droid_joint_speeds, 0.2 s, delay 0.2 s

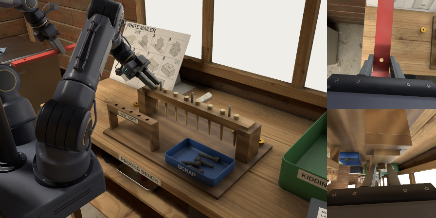R joints -36 64 3 71 -61 95 -44, 520 -44 992, 20 -76 -62, 97 25 0, 25. L joints 7 -14 -7 121 -19 45 -9, 364 337 1093, 42 0 -91, -1 -100 0, 36. Torso joints 541. Base. Camera -239 -841 1492, 62 62 -48, 69 -72 -4

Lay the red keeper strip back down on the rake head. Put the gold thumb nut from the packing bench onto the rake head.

[0.04, -0.37, -0.02, 0.20, 0.01, 0.04, -0.11, 0.60, -0.27, 0.29, 0.43, 0.01, -0.09, 0.10, 0.18, 0.78, 0.000, 0.000, 0.000, 0.00]
